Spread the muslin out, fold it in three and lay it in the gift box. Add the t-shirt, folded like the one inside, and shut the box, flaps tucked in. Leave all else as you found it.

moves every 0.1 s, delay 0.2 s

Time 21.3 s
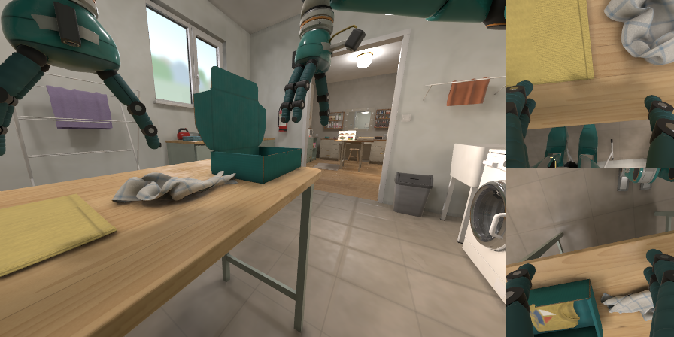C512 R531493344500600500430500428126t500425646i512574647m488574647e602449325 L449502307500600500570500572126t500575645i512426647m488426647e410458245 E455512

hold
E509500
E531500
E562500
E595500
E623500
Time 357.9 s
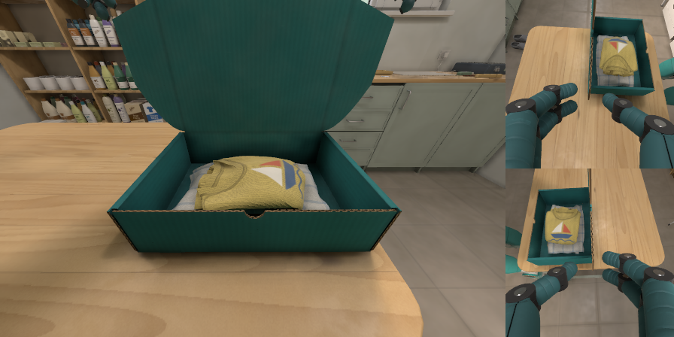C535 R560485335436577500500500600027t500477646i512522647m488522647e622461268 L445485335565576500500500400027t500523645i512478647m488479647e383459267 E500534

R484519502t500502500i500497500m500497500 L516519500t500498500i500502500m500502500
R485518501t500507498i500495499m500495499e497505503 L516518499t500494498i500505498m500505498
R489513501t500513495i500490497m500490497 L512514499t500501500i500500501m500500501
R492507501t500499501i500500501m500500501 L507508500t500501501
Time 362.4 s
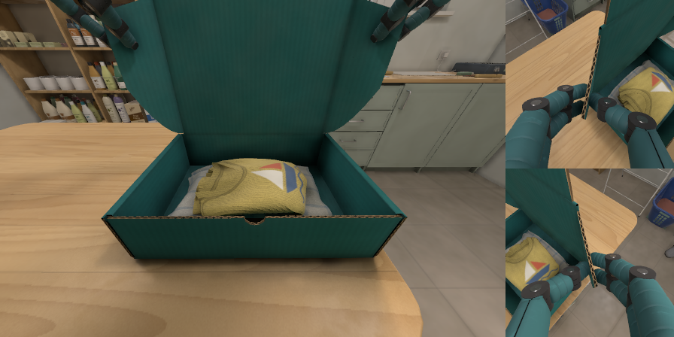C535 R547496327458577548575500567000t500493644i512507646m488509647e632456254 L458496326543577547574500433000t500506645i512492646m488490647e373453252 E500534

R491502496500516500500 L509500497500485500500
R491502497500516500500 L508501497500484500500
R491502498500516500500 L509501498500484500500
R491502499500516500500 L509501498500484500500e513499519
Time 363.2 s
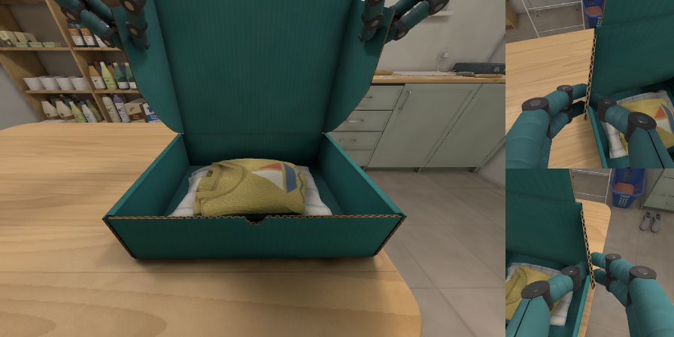C535 R542496324483576562597500526000t500493645i512507646m488508647e624456265 L464496323517577562597500474000t500506645i512491646m488490646e381453264 E500534

R491501501500516500500 L509500500500484500500
R491501501500516500500 L509500500500484501500
R491501501500516500500 L509501501500484501500
R492501501500516500500 L509501502500484500500
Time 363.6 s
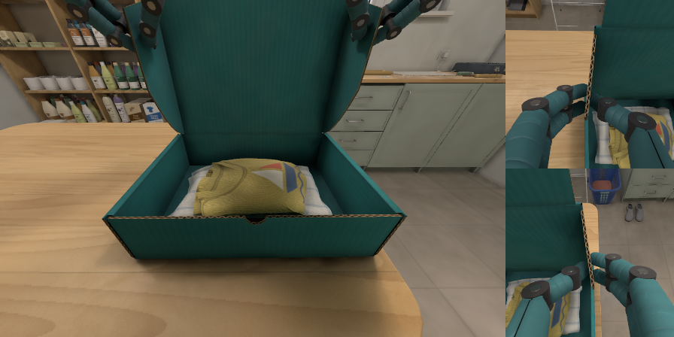C535 R539496323498577564600500503000t500493645i512507646m488508647e615457275 L467496322502577564600499497000t500506645i512491646m488490646e390454273 E500534

R492501502500516500500e473493517 L509500502500484500500
R491501503500515500500e473486515 L509500502500484501500t500492497i500509497m500511496e528492516
R491501503500515500500e473484513 L508500503500484501500e528485513
R492501503500515500500e474485511 L508500503500485500500e526484510
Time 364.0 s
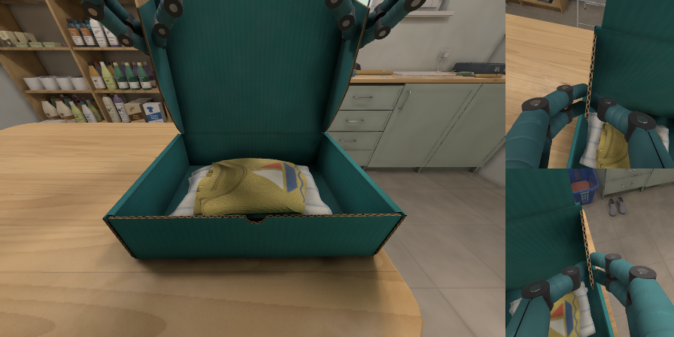C535 R536496323513577563598500479000t500492645i512507646m488508647e604456283 L470496322487577563598499521000t500506645i512491646m488491646e401454282 E500534

R494501502500512500500e479487507 L507500503500489500500e520487507
R496501502500508500500e487491504 L504501502500493500500e514491504
L502500502500496500500e507495502
L501500501
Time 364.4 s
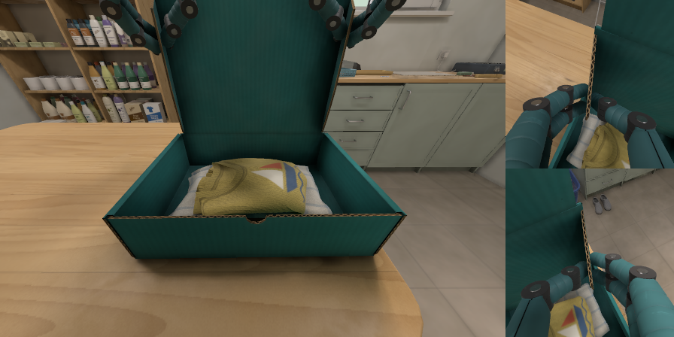C535 R533496324525577559592500461000t500492645i512507646m488508647e594450287 L472496323475577560592500539000t500507645i512492647m488491646e411448286 E500534

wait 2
Rt500504499i500497499m500493498 Lt500496498i500504498m500505498
Rt500499500i500499500m500499500 Lt500500499i500501500m500501500
Rt500499500i500502500m500501500 Lt500502500i500498500m500499500
Rt500497500i500503500m500503500 Lt500503500i500497500m500497500
Rt500496500i500504500m500504500 Lt500504500i500496499m500496499
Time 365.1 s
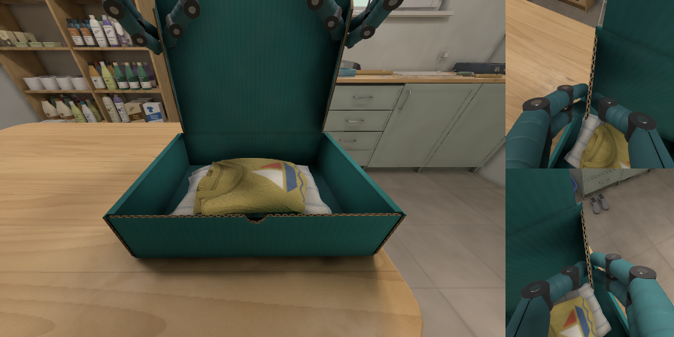C535 R533496324526577559591501459000t500491645i512508646m488509647e592449287 L472496323474577559591500541000t500508645i512491647m488490647e413447286 E500534

R500500501t500492500i500508500m500508499 Lt500509500i500493499m500493499
Rt500484500i500518499m500516498 Lt500516500i500484499m500484499
Rt500484500i500521499m500519497 Lt500517500i500479499m500480499
Ri500513500m500516498 Li500487500m500482499
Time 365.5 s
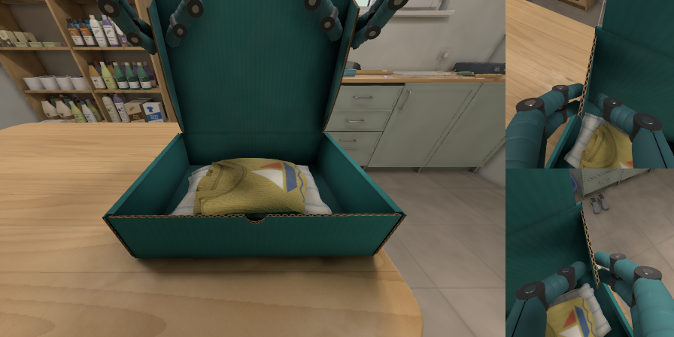C535 R533496324526577559591500459013t500485645i512514646m488517648e592449287 L472496323474577559591500541013t500514645i512485646m488482647e413447286 E500534

Ri500504501m500510498 Li500496501m500488499
Rm500504499 Lm500495499
Rm500499499 Li500502500m500500499
Ri500499500m500496500 Lm500503500
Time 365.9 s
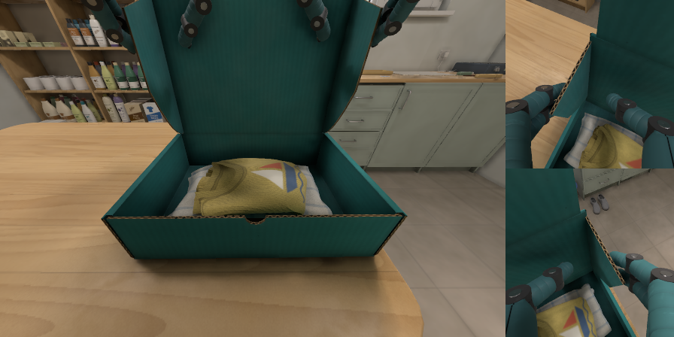C535 R533496324526577559591500460044t500471645i512529647m488536645e592449287 L472496323474577559591500541046t500529646i512470647m488461646e413447286 E500534

Rm500494501 Li500502499m500505500
Rm500493501 Lm500507500
Rm500492501 Li500502500m500508500
Rm500491500 Lm500508500
Rm500491500 Lm500508500
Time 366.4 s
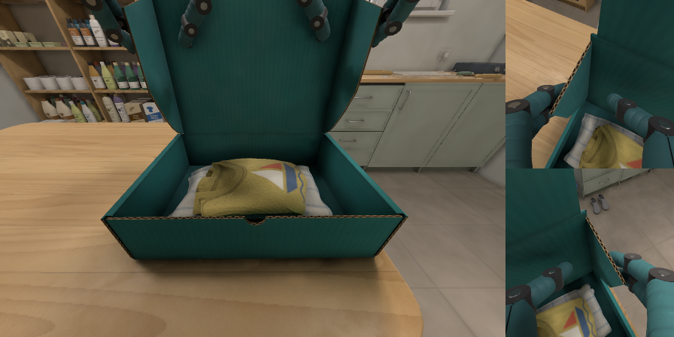C535 R533496324526577559591500460043t500471645i512528647m488535646e592449287 L472496323474577559591500541045t500529646i512471646m488463646e413447286 E500534

Rm500492500 Li500499500m500507500
Li500499500m500506500
Rm500495499 Lm500505500
hold
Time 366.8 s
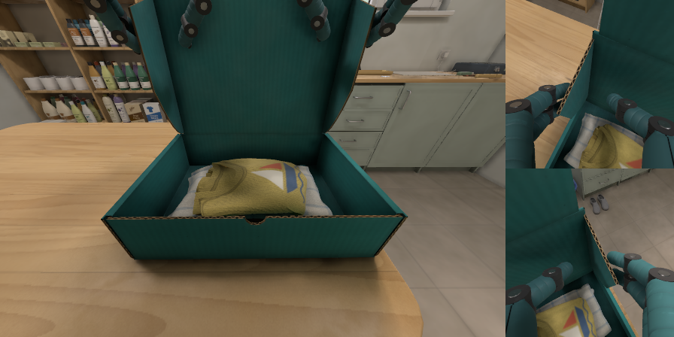C535 R533496324526577559591500460040t500471645i512528647m488529647e592449287 L472496323474577559591500541041t500529646i512473647m488469646e413447286 E500534

Rm500496499
hold
Lm500503500
Rm500497500
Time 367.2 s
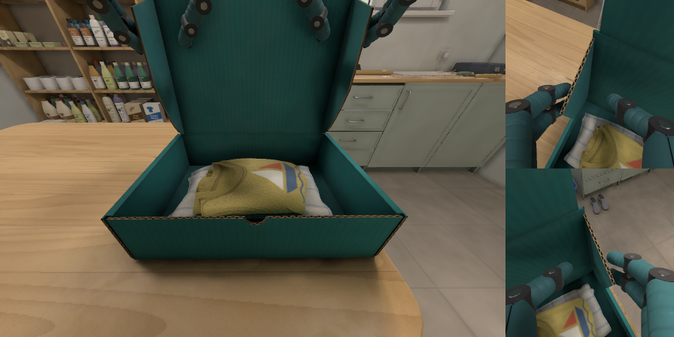C535 R533496324526577559591500460039t500471645i512528647m488527646e592449287 L472496323474577559591500541041t500529646i512472647m488471647e413447286 E500534

Rm500498500
Rt500492500i500508500m500507500 Lt500509500i500491500m500493500
Rt500483500i500517500m500518500 Lt500517500i500483500m500481500
Rt500479500i500521500m500527499 Lt500521500i500479500m500473499
Rm500525498 Li500485500m500475498
Rm500518498 Lm500482498
Rt500496500m500510498 Lm500490498
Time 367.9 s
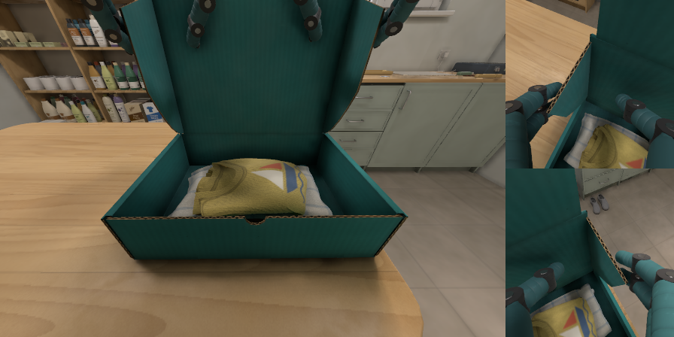C535 R533496324526577559591500460068t500457646i512541647m488542647e592449287 L472496323474577559591500541070t500543646i512458647m488455647e413447286 E500534

Rt500497500 Lm500501500
Rm500494501 Lm500510501
Rm500491502 Lm500511502
Rt500501500m500495502 Lm500509501
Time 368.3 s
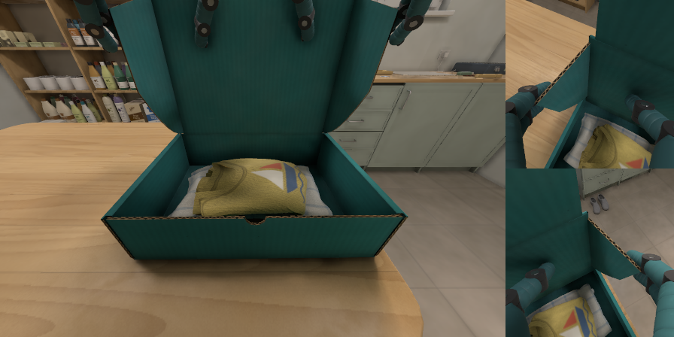C535 R533496324526577559591500460088t500450646i512550647m488560645e592449287 L472496323474577559591500541090t500551646i512450647m488438645e413447286 E500534

Rt500506500i500496500m500493502 Lm500507501
Rt500511500i500493500m500491501 Lm500506500
Rt500512500i500491500m500490501 Lm500506500
hold
